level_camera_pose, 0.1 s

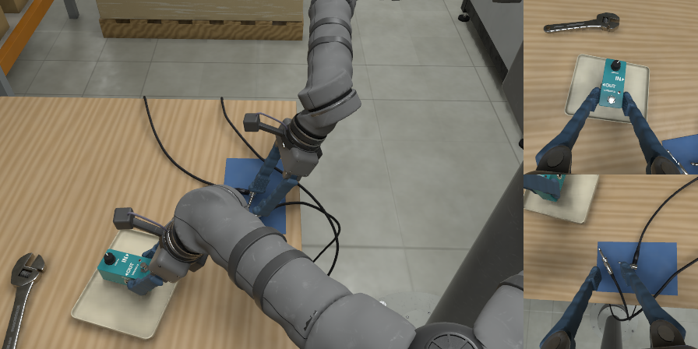R -1 697 567, -43 90 -6, -16 -1 99, 40. L -195 704 411, -53 83 17, 27 -2 96, 41. Camera 758, 0 74 67, 100 0 0
R500674392457590494484499599040 L451676353447583517527498596041

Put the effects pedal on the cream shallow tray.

R503663392454588490478500597040 L451679353447583517527498596029
